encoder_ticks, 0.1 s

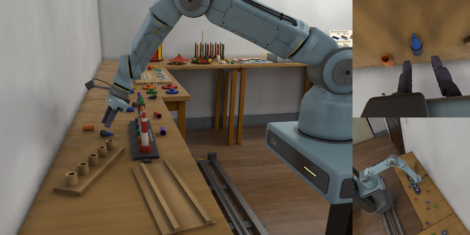R joints 13 59 -27 85 64 49 66, 666 -261 51, 47 14 -87, -27 96 1, 33. Torso joints 492. Base. Camera 589 703 361, -15 -94 -30, -99 16 0
2196,2714,1739,3018,2773,2610,2797,33,492,0,0,2048

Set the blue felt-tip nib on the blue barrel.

2198,2741,1750,3005,2796,2594,2789,33,492,0,0,2048
